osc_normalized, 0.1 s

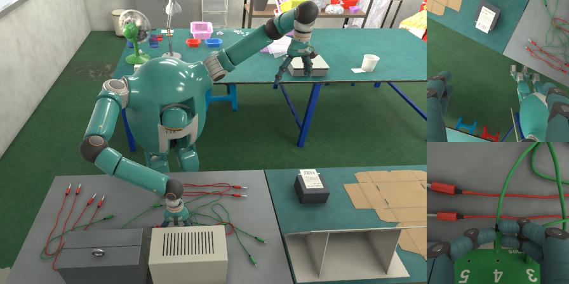R 543 -176 40, 9 -3 -100, 35 94 1, 3, tips 0 -11 129, 12 8 129, -12 10 131. L 397 382 522, 0 0 -100, 0 -100 0, 126, tips 0 75 145, 12 -74 147, -12 -74 147. Base. Camera 1158 -351 1052, -67 35 -65, 45 89 2

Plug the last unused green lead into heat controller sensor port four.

[0.018, -0.009, 0.000, 0.000, 0.000, 0.000, 1.00, 0.000, 0.000, 0.000, 0.000, 0.000, 0.000, 0.000, 0.000, 0.000, 0.000, 0.000, 0.000, 0.000, 0.000, 0.000, -1.00, 0.000, 0.000, 0.000, 0.000, 0.000, 0.000, 0.000, 0.000, 0.000, 0.000, 0.000, 0.000]
